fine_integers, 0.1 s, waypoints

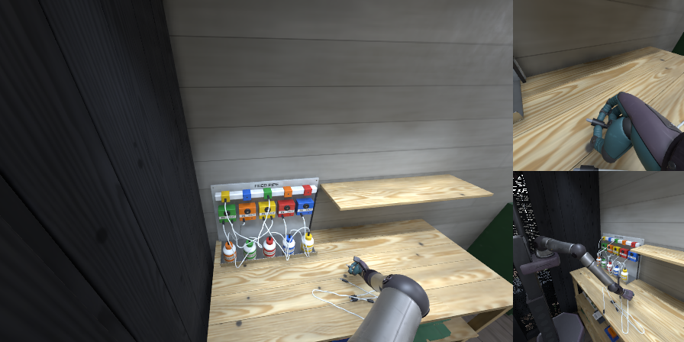R 565 -476 43, 43 32 -85, 60 -80 0, 0, tips 18 35 106, 18 57 108, 6 44 64, -10 41 57, -22 40 52. Base. Camera 33 139 1010, 87 -11 -47, -13 -99 0
56521,-47576,4272,-27185,-8980,-7842,21,1770,3503,10577,1848,5692,10765,607,4355,6401,-993,4143,5695,-2171,4049,5216,0,0,0

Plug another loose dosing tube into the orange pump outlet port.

56144,-49108,12195,-27181,-8979,-7848,77,2061,5501,9366,2311,3714,9429,607,4437,6274,-994,4223,5560,-2161,4116,5076,87,7,-12
